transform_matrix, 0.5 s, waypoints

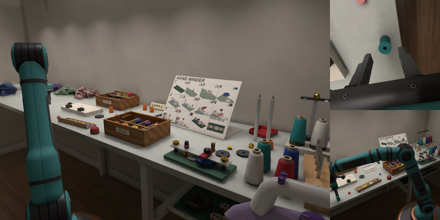R 131 774 888, 0 0 -100, -93 -36 0, 48. Base. Camera 62 -814 1220, 51 82 -26, 85 -53 -1
matrix: 0.356 -0.935 0.000 0.131 -0.935 -0.356 0.004 0.774 -0.004 -0.001 -1.000 0.888; gripper: 0.048
base: 0.000 0.000 0.000

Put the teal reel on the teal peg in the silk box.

matrix: 0.356 -0.935 0.000 0.131 -0.935 -0.356 0.003 0.772 -0.003 -0.001 -1.000 0.841
